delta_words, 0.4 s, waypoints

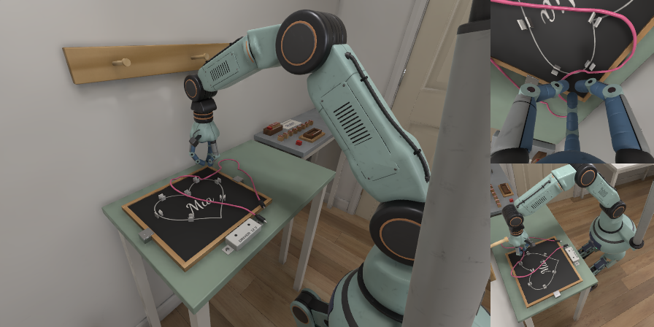R -119 401 699, 2 100 1, -75 1 66, 12, tips 0 -15 144, 12 7 143, -12 7 143. Base. Camera 1271, 2 50 87, 100 -3 0

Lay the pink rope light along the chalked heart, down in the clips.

R left 83 down 33 near 49 ccw 20 tipleft 1 open 14t500494503i506504503m494503503 B500500500
